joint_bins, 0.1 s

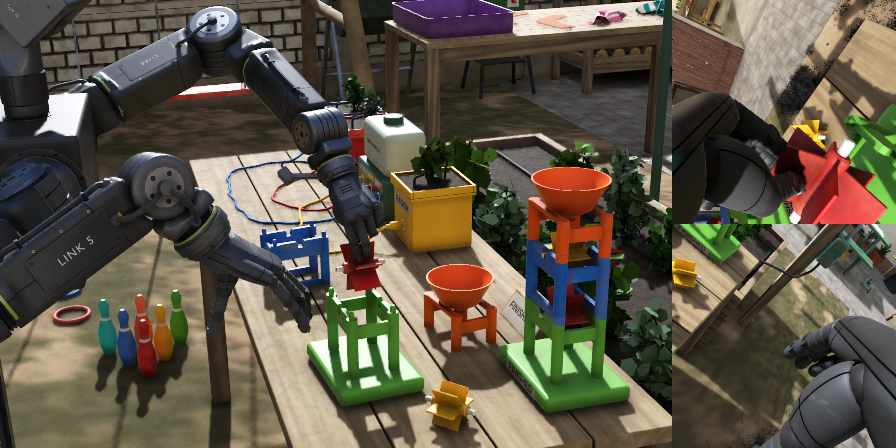R joints -66 65 94 135 89 -81 20, 326 -417 305, 0 0 -100, 100 0 0, 81, tips 13 -10 103, 18 89 104, 3 90 105, -11 90 102, -24 88 86. L joints 115 23 -123 99 112 -26 -29, 524 -23 216, 29 2 -96, -5 100 0, 0, tips 13 -35 103, 20 -44 105, 5 -43 105, -9 -36 47, -18 -35 42. Torso joints 691. Base. Camera 253 -1428 795, 15 92 -35, 98 -18 -4

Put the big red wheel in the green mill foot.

128 128 128 128 128 128 128 255 128 128 128 128 128 128 128 128 128 128 128 128 128 128 128 127 128 128 128 127 128 128 2 128 128 128 128 128 128 128 128 128 128 128 128 128 128 128 128 128 128 128
